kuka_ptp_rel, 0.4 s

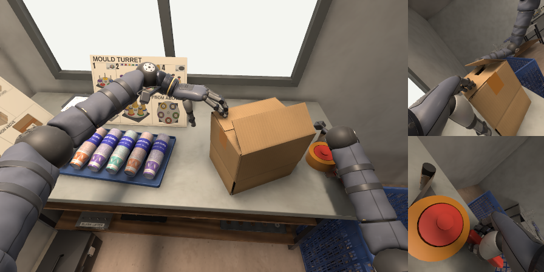R joints 27 29 -12 86 -9 -105 68, 533 -462 815, -13 -8 -99, 27 -96 4, 16, tips 14 30 125, 21 62 126, 4 60 124, -12 59 120, -28 57 109. L joints 72 24 -66 60 130 -72 -71, 595 20 991, -11 -46 -88, 7 88 -47, 96, tips 15 10 124, 21 -104 125, 4 -105 125, -13 -105 122, -28 -102 103. Torso joints 678. Base. Head 4 46. Camera 128 5 1391, 70 4 -72, 6 -100 0

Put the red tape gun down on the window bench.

R: PTP_REL {A1 0.38, A2 -0.20, A3 0.10, A4 -0.52, A5 0.14, A6 -0.39, A7 0.05}
R: GRIP(1.3)
R: SET_thumb({thumb_x 1.0, thumb_y 0.4, thumb_z -0.1})
R: SET_little({little_x 1.0, little_y -0.7, little_z 0.1})
L: PTP_REL {A1 0.00, A2 -0.01, A3 0.01, A4 -0.06, A5 0.01, A6 -0.03, A7 -0.03}
L: GRIP(84.3)
